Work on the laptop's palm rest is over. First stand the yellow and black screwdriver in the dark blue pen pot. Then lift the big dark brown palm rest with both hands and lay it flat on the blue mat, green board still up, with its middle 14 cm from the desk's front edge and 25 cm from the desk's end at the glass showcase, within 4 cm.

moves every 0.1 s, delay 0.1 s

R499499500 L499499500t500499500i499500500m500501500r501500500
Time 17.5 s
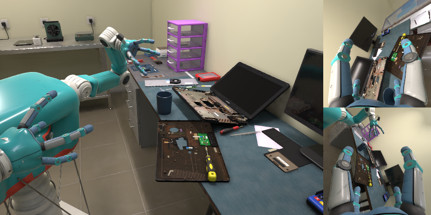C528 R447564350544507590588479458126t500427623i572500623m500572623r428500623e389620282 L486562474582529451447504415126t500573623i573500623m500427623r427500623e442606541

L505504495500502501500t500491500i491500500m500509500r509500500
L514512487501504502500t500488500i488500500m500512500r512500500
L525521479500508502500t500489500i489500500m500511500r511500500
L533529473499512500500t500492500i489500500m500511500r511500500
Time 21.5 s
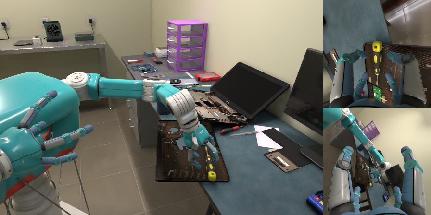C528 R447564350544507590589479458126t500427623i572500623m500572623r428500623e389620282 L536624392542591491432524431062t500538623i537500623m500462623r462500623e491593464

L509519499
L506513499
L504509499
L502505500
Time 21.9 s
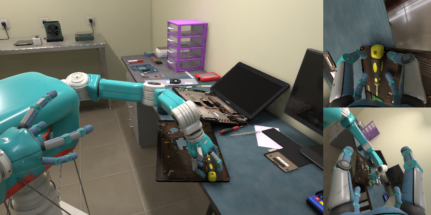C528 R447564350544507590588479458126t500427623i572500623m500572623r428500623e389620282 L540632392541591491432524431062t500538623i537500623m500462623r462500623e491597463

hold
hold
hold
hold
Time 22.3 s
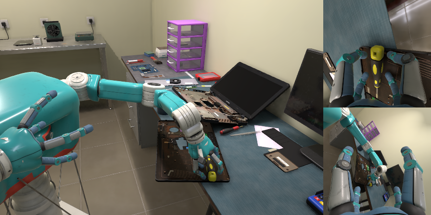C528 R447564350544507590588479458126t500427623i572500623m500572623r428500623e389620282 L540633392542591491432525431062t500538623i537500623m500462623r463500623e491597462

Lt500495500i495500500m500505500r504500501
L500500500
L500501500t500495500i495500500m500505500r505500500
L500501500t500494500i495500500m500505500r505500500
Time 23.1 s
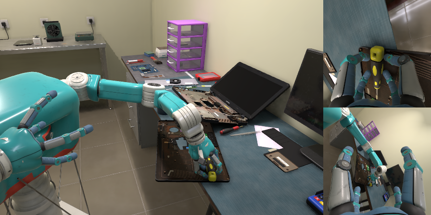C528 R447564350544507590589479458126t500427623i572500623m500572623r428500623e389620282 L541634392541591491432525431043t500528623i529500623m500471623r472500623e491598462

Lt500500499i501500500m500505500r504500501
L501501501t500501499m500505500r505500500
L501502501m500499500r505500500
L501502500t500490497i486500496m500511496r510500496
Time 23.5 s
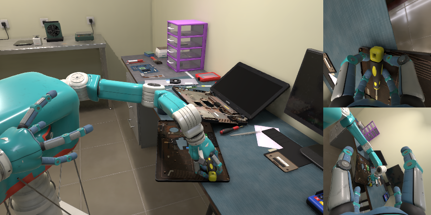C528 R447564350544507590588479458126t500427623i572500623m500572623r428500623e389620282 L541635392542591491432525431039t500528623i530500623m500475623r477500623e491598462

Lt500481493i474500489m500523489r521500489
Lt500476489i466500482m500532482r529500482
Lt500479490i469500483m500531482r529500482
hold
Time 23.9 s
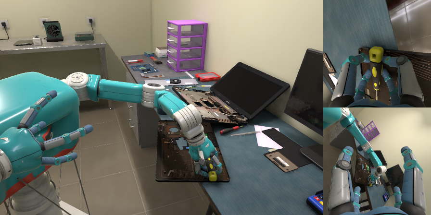C528 R447564350544507590588479458126t500427623i572500623m500572623r428500623e389620282 L541635391542591491432525431033t500523622i525500622m500477622r479500622e491598462

L500499501i471500484
L500491501498499499500
L499481503496498499500
L495468510493498498500t500486493i479500490m499522489r521500489
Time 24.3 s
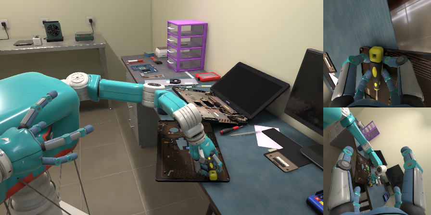C528 R447564349544507590589479458126t500427623i572500623m500572623r428500623e389620282 L541633392542590490432524430032t500523622i525500622m500477622r479500622e491598463

L491463519490498496500t500486494i479500491m499521490r520500490
L486467534484502494500t500484492i476500489m499524488r523500487e495502559
L480473546479507494500t500482491i473499487m499527486r526500485e485509581
L479475554476509497500t500480489i471499484m499529483r529499482
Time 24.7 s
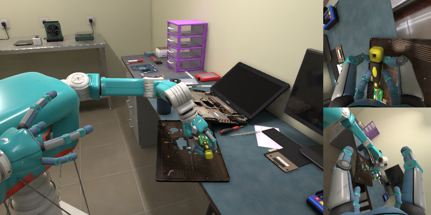C528 R447564349544507590589479458126t500427623i572500623m500572623r428500623e389620282 L537619403548583472433514427033t500523622i525500622m500477622r479500622e490596479

L481474554475510500500m499529483
L485476549477510502500i471499484m499529483
L489478545478508504500i471499485m498529484r528499483e458485558
L491480541479506504500i471499485m498529484r528499483e458483548
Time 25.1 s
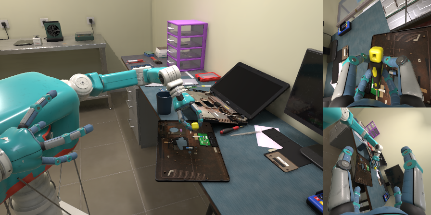C528 R447564350544507590589479458126t500427623i572500623m500572623r428500623e389620282 L529609424541568439423489437032t500523622i525500622m500477622r479500622e476595514

L492482536482504503500i471499485m498529484r528499483
L493484531484503502500i471499485m498529484r528499483
L493485529484502502500i471499485m498529484r528499483
L491485533482500502500i471499485m498529484r528499483
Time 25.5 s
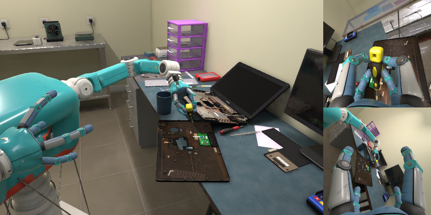C528 R447564350544507590589479458126t500427623i572500623m500572623r428500623e389620282 L525602438534550420421470447032t500523622i525500622m500477622r479500622e460590531

L490483538480498502500i471499485m498529484r528499483
L489481542479495502500t500480489i471499485m498529484r528499483
L486478546478491501500i471499485m497529484r528499483
L482475549478486501500i471499485m497529484r528499483
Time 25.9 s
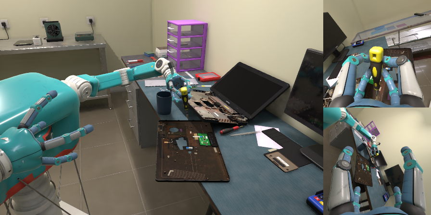C528 R447564350544507590589479458126t500427623i572500623m500572623r428500623e389620282 L522595453536528411423455455032t500523622i525500622m500477622r479500622e447606539

L480472549481482502500i471499485m497529484r528499483
L480471548484480503500i471499485m497529484r528499483
L480471545489479504500i471499485m497529484r528499483
L480472543494478505500i471499485m497529484r528499483
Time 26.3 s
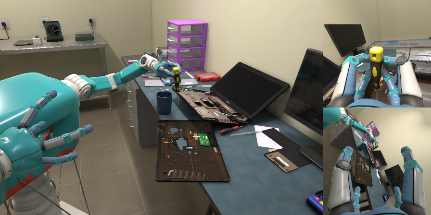C528 R447564350544507590589479458126t500427623i572500623m500572623r428500623e389620282 L514581477561503421439438451032t500523622i525500622m500477622r479500622e428617544

L480476543499478508500t500482491i474499487m497526487r526499485
L483482543502480510500t499484492i477498489m496523489r523499487
L488490534500487507500t499481490i474499487m496526486r526499485
L492496524498494503500t499479489i471499485m496529484r529499482
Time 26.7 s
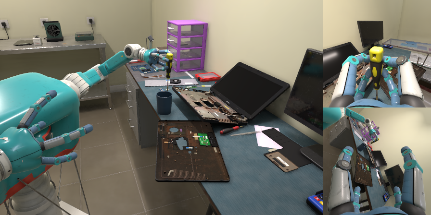C528 R447564350544507590589479458126t500427623i572500623m500572623r428500623e389620282 L507573496581512443465432436032t500523622i525500622m500477622r479500622e408606550

L496499513i471498485m496529484r529499482
L499499504499499500500i471498485m496529484r529499482
Li472498485m496529484r529499482
L499499500i472498485m496529484r529498482
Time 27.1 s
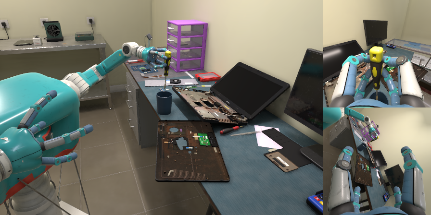C528 R447564350544507590589479458126t500427623i572500623m500572623r428500623e389620282 L505573501583512446468430437032t500523622i525500622m500477622r480500622e405607550

L499500500i472498485m496529484r529498482
L500508499501500501500i472498485m496529484r529498482
L501518498503501503500i472498485m496529484r529498482
L501527497503501505500i472498486m496529484r529498482
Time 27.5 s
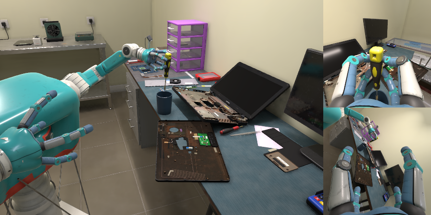C528 R447564350544507590588479458126t500427623i572500623m500572623r428500623e389620282 L505574500583513446469430436032t500523622i525500622m500477622r480500622e404608549

L501532497504500506500i472498486m496529484r529498482
L502533497505500506500i472498486m496529484r529498482
L502531496505500507500i472498486m496529484r529498482
L503526496504500507500i472498486m496529484r529498482e497492502
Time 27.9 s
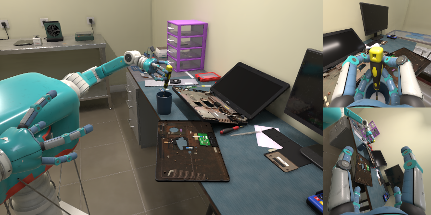C528 R447564350544507590588479458126t500427623i572500623m500572623r428500623e389620282 L507590499581524446475432431032t500523622i525500622m500477622r480500622e402609549

L503520497504500507500i472498486m496529484r529498482
L504518497505500507500i472498486m496529484r529498482
L504517497505500507500i473498486m496529484r529498481
L503513498504500506500i473498486m495529484r529498481
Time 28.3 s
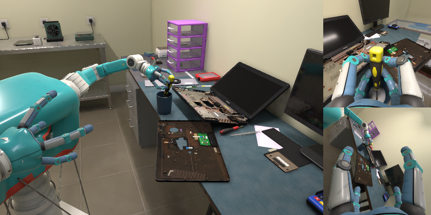C528 R447564350544507590588479458126t500427623i572500623m500572623r428500623e389620282 L508600497578536449482434427032t500523622i525500622m500477622r480500622e403605550

L502508499503500505500i473498486m495529484r529498481
L501503499i473498486m495529484r530498481
L500500500t499479489i473498486m495529484r530498481
Lt499479489i473498486m495529484r530498481
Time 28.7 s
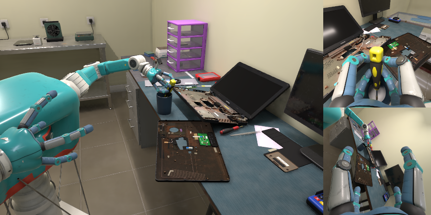C528 R447564350544507590588479458126t500427623i572500623m500572623r428500623e389620282 L509604497575543450486436424032t500523622i525500622m500477622r480500622e405602550

Lt499479489i473498487m495529484r529498482
Lt499485493i480498492m498522490r522498488
Lt500496498i494499498m499507498r507499497
Lt500501500i501500500m500499500r499500500
Lt500502500i502500500m500498500r498500500
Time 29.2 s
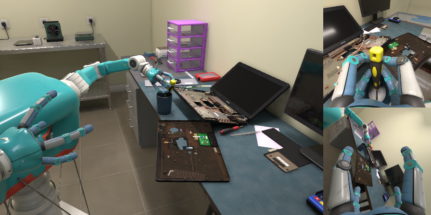C528 R447564350544507590589479458126t500427623i572500623m500572623r428500623e389620282 L509604497575543450486436424034t500524622i526500623m500476623r479500622e405602550

Lt500503500i503500500m500497500r497500500
Lt500504500i504500500m500496500r496500500
Lt500509500i509500500m500491500r488500500
Li506500500r490500500
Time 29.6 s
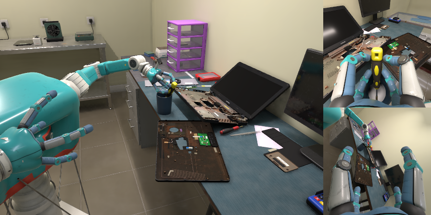C528 R447564350544507590588479458126t500427623i572500623m500572623r428500623e389620282 L509604497575542450486436424042t500528622i530500623m500472623r475500622e405602550

hold
Lr497500500
Lt500501500
Lt500500501
hold
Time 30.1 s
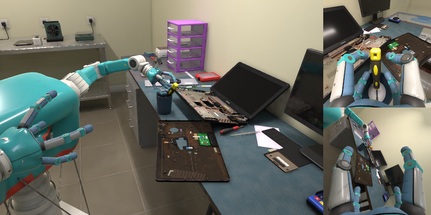C528 R447564350544507590588479458126t500427623i572500623m500572623r428500623e389620282 L509604497575542450486436424056t500535622i535500623m500465623r466500623e405602550

hold
hold
R503506510504504501500t500505500i495500500m500495500r505500500 L492495505
R507514521508509503500t500512500i488500500m500488500r512500500 L484490509
R510520530512513504500 L477485508501503501500
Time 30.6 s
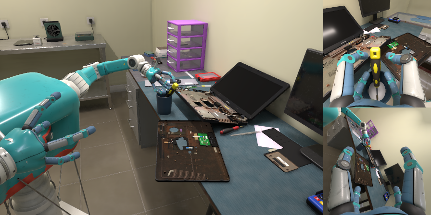C528 R448566353548504588587483454126t500430623i570500624m500570624r430500624e388622282 L507603498575542450486436424056t500534623i535500623m500465623r466500623e404602550

R512523534516516504500t500510499i490500499m500490499r510500499 L473482504501506501500
R515528534521513502500t500507499i490500499m500490499r510500499 L478483484497509499500
R517533531524509500500t500506500i489500500m500489500r511500500e493559546 L489485460491513497500e511507500
R521537522524503500500t500505500i488500500m500488500r512500500e485552543 L501489449488515495500
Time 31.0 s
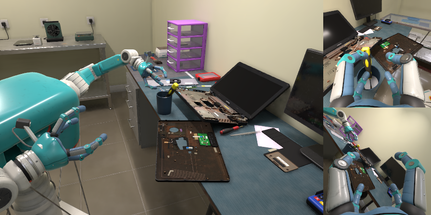C528 R455577367564484575577502436099t500443623i556500623m500556623r444500623e386635289 L497596494570540441477434428056t500534623i535500623m500465623r466500623e398605550

R521537514522496500500t500505500i487500500m500487500r513500500e482529522 L507494448486515494500
R522535510519493502500t500507500i488500500m500488500r512500500e489510505 L508505453484514494500
R523532510517493506500t500508500i488500500m500488500r512500500e498510511 L508518459482512495500
R521527514515494509500t500509500i495500500m500495500r505500500e502517527 L508520464482506497500
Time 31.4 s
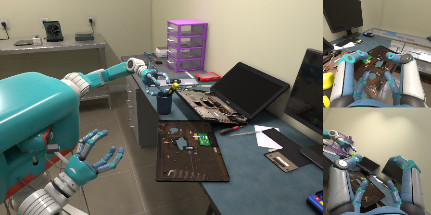C528 R465593373561462570579524444078t500450623i542500623m500542623r458500623e381650301 L499596472557519420458423452056t500534623i535500623m500465623r466500623e410612548

R518523520513495511500t500509500i495500500m500495500r505500500e505513526 L508511467485498499500
R515520524511496513500t500511500i497500500m500497500r503500500e509504516 L507504469488492501500e513487503
R514519523509497515500t500505499i490500498m500490498r510500498e513492499 L501504473491493500500e511496500
R512518523506497515500t500502500i498500500m500498500r502500500e525466471 L497506481496495499500e506532487
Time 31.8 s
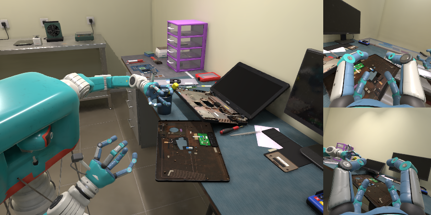C528 R473604382563460567576548457061t500462623i536500623m500536623r464500623e383655311 L503601457560502420459415468056t500534623i535500623m500465623r466500623e417617546

R511518520504497515500t500504500i494500499m500494499r506500499e532451462 L497508488499495499500e503544481
R512522517502499515500t500513498i485500496m500485496r515500496e530454475 L495511492501495498500e496526488
R509526520499504514500t500502500i498500500m500498500r502500500e533453486 L484522501505498496500e478494505
R508532522494509514500i506500501m500506501r494500501 L475532510508502495500
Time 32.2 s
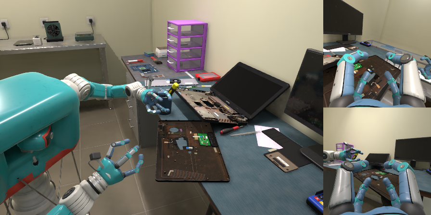C528 R478613391569471566564567462042t500470622i525500621m500525621r475500621e395639300 L501606452565498424458416466056t500534623i535500623m500465623r466500623e418630541

R507531522492514512500t500495501 L472535512508503494500
R506525523493517509500 L473535511507502493500
R505522524494520508500e520506537 L474534511506501493500
R508524525495523507500 L477537510504497494500
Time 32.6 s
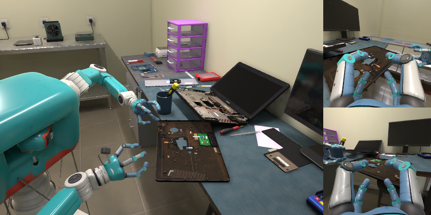C528 R482627400586489551542571443055t500466623i534500623m500534623r466500623e408626304 L489622457563502422450424458056t500534623i535500623m500465623r466500623e407606550

R509526524496524507500 L483538508503493494500
R508521518498519505500 L492532504502490496500
R506514510499512503500 L498522501500490499500
R503506503500506501500 L500510499
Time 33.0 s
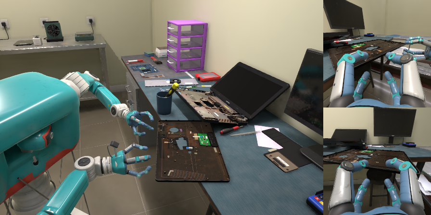C528 R486637408597499525519570431055t500466623i534500623m500534623r466500623e413635326 L483636460570499429449430450056t500534623i535500623m500465623r466500623e396616547

L500502500500499501500
L500499500
hold
hold
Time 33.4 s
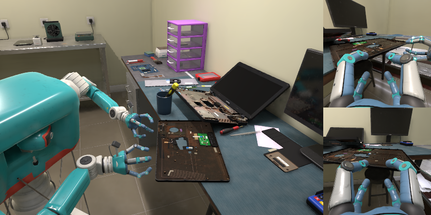C528 R487639409598500520514571431055t500466623i534500623m500534623r466500623e413636329 L484639460574500432452429448056t500534623i535500623m500465623r466500623e391623543

hold
R500498500
hold
R500498500 L500499500
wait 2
Le502498501
Le507492505
Le512486508
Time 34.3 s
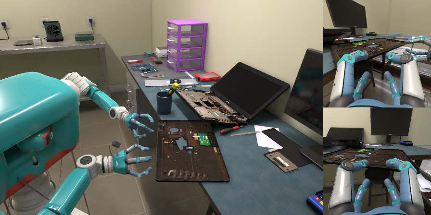C528 R487638409598500520514571431055t500466623i534500623m500534623r466500623e413636329 L484639460573500432452429448056t500534623i535500623m500465623r466500623e392622544

Le517482509
Le522477510
L500499501e526473510
Le529472508
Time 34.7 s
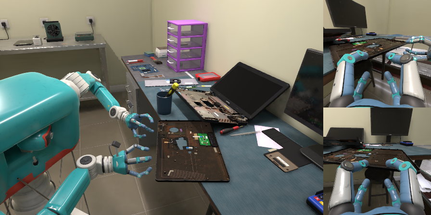C528 R487638409598500520514571431055t500466623i534500623m500534623r466500623e413636329 L484639460573500432452429449056t500534623i535500623m500465623r466500623e399614548

Le531473505
L500498500e528477502
Le515487501
hold
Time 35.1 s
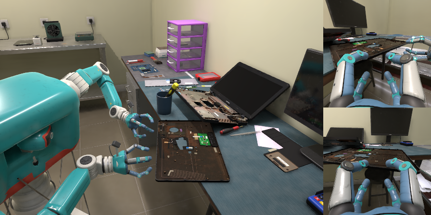C528 R487638409598500520514571431055t500466623i534500623m500534623r466500623e413636329 L484639460573500432452429449056t500534623i535500623m500465623r466500623e412602550

hold
R503499500t500502500i498500500m500498500r502500500 L505498499501499499500t500497500i498500501m500502501r501500501
R507499500t500504500i496500500m500496500r504500500e504495501 L511498499501497499500t500495500i496500501m500509501r504500501
R510499500t500504500 L517499499500496500500t500495500i495500500m500504500
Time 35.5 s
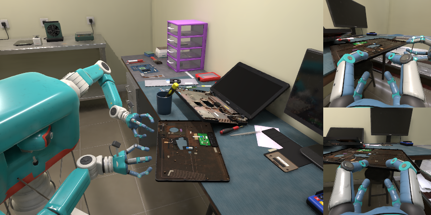C528 R487639409598500520514571431055t500466623i534500623m500534623r466500623e413636329 L485639460574500433452430448055t500534623i535500623m500465623r466500623e413602550

R513499501t500504500i496500500m500496500r504500500 L521499499500496500500t500495500i494500500m500506500r505500500e513510497
R516500500500500501500t500504500i496500500m500496500r504500500 L521500499t500495500i494500500m500504500r506500500
R517500500t500504500i496500500m500496500r504500500 L519500500500499500500t500497499i495500499m500506499r505500499
R514500500t500499500i499500500m500499500r501500500 L515500500t500490497i486500495m500515495r515500495
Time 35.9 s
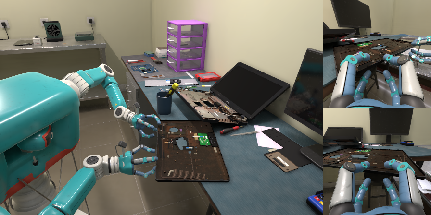C528 R493639409598500520514571431045t500471623i530500623m500530623r470500623e415634331 L493639460577500436454430445042t500528623i529500623m500472623r471500623e418607549

R509500500t500506498i491500497m500491497r509500497 L510500500t500499500i498500500m500501500r502500500
R504499500t500502500i498500500m500498500r502500500 Lt500501501i501500501r499500501
Rt500506499i492500498m500492498r508500498
Rt500511496i484500494m500484494r516500494 L500498500
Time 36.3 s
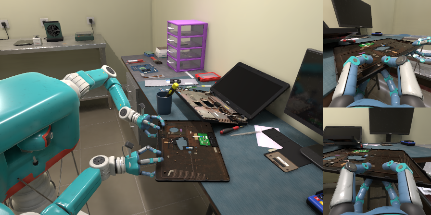C528 R498639408598500520514571431035t500475622i524500621m500524621r476500621e416633332 L498639459577500437455430445032t500524623i523500622m500477622r477500622e421608548

R500499500t500501500i498500500m500498500r502500500
Rt500499502i502500503m500502503r498500503 Lt500496500i496500500m500504500r504500500
Rt500498503i503500504m500503504r497500504 Lt500495500i495500500m500505500r505500500
Lt500495500i495500500m500505500r505500500
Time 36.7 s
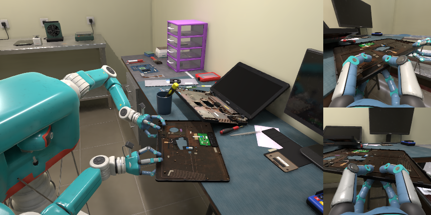C528 R498639408598501520514571431022t500481621i516500620m500516620r484500620e416633332 L498639459577500437455430445037t500525623i525500623m500475623r475500623e421608548

Rt500504501i496500501m500496501r504500501 Lt500495500i495500500m500505500r505500500
Rt500505500i496500500m500496500r504500500 Lt500495500i495500500m500505500r505500500
Rt500505500i495500500m500495500r505500500 Lt500495500i495500500m500505500r505500500
Rt500506500i494500500m500494500r506500500 Lt500495500i495500500m500506500r506500500
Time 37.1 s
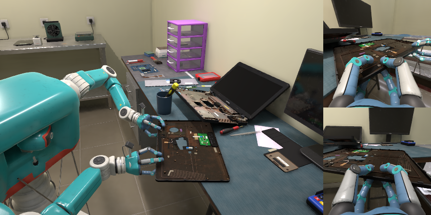C528 R498639409598501520514571431022t500482623i517500623m500517623r483500623e416633332 L498639459577500437455430445024t500518623i519500623m500481623r481500623e421608548

Rt500505500i495500500m500495500r505500500 Lt500495500i495500500m500506500r506500500
Rt500505500i495500500m500495500r505500500 Lt500494500i494500500m500506500r506500500
Rt500505500i494500500m500494500r506500500 Lt500494500i494500500m500506500r506500500
Rt500505500i494500500m500496500r504500500 Lt500493499i494500499m500506499r506500499
